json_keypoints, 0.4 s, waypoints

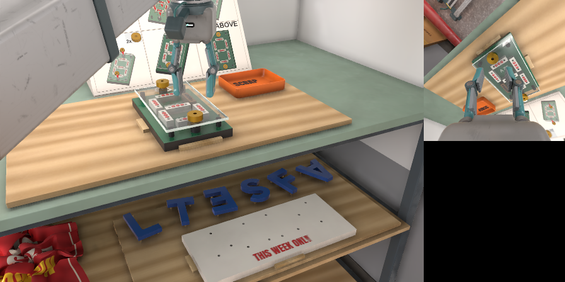R 592 510 107, 0 0 -100, -83 56 0, 43. Base. Camera 359 -74 347, 36 80 -48, 91 -42 -1
{"arm": {"points": [591.8, 510.0, 226.7, 618.0, 492.4, 106.7, 565.6, 527.7, 106.7]}, "base": [0.0, 0.0, 0.000]}

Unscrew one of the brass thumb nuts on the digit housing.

{"arm": {"points": [585.6, 494.4, 187.6, 611.6, 476.6, 67.5, 559.5, 512.3, 67.6]}, "base": [-0.2, 0.0, 0.000]}
